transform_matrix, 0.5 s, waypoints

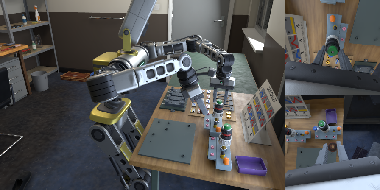R 447 -252 280, 45 12 -88, 26 -96 0, 25. L 510 42 185, 0 0 -100, -100 10 0, 37. Base. Camera 472 -1044 703, -29 86 -43, 95 32 -2
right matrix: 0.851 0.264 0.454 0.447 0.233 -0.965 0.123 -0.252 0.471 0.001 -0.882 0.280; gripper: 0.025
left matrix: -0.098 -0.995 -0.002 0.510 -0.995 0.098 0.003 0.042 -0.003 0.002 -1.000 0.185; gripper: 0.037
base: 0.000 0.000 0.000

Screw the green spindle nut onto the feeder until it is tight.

right gripper: 0.013
left matrix: 0.853 -0.523 -0.004 0.510 -0.523 -0.853 0.000 0.042 -0.004 0.002 -1.000 0.185
